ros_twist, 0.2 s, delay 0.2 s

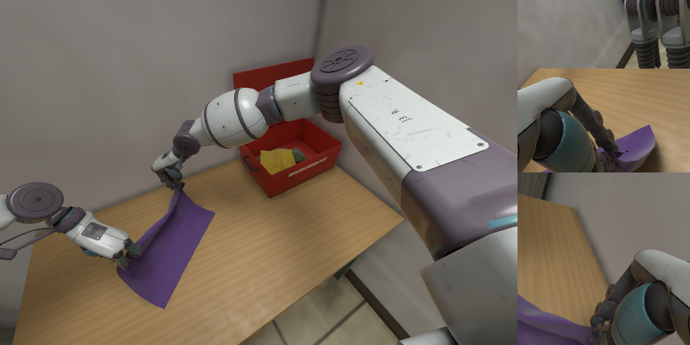R 689 196 964, 0 0 -100, 41 91 0, 0, tips 23 46 154, 32 62 155, 6 61 153. L 416 307 965, 0 0 -100, 35 94 0, 0, tips 19 -47 153, 34 -60 154, 4 -60 154. Base. Head -12 45. Camera 116 -17 1545, 69 -15 -71, -21 -98 0

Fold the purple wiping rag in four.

right_twist: {linear: {x: 0.036, y: 0.077, z: -0.062}, angular: {x: 0.00, y: 0.00, z: 0.00}}
right_gripper: {position: 0.000}
right_thumb: {thumb_x: 0.000, thumb_y: 0.000, thumb_z: 0.000}
right_index: {index_x: 0.000, index_y: 0.000, index_z: 0.000}
right_middle: {middle_x: 0.000, middle_y: 0.000, middle_z: 0.000}
left_twist: {linear: {x: 0.030, y: 0.081, z: -0.059}, angular: {x: 0.02, y: -0.01, z: 0.00}}
left_gripper: {position: 0.000}
left_thumb: {thumb_x: 0.000, thumb_y: 0.000, thumb_z: 0.000}
left_index: {index_x: 0.000, index_y: 0.000, index_z: 0.000}
left_middle: {middle_x: 0.000, middle_y: 0.000, middle_z: 0.000}
cmd_vel: {linear: {x: 0.000, y: 0.000}, angular: {z: 0.00}}
head: {pan: 0.00, tilt: 0.00}
